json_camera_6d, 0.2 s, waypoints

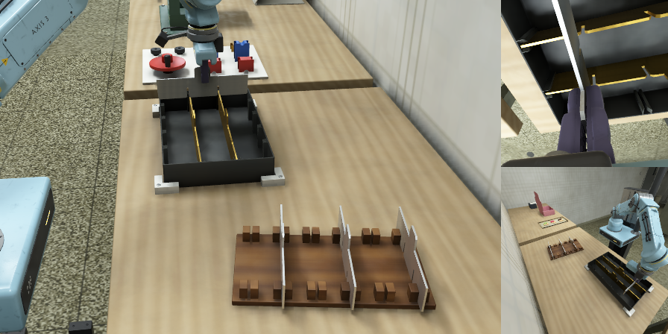R -104 -206 1415, 0 87 50, 15 49 -86, 2. Base. Camera 635, 1 -87 -49
{"arm": {"position": [-0.104, -0.206, 1.415], "rotation": [0.988, -0.077, 0.132, 0.153, 0.493, -0.856], "gripper": 0.002}, "base": [0.000, 0.000, 0.000]}

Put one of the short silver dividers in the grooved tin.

{"arm": {"position": [-0.104, -0.206, 1.414], "rotation": [0.987, -0.077, 0.139, 0.158, 0.493, -0.855], "gripper": 0.000}, "base": [0.000, -0.001, 0.000]}
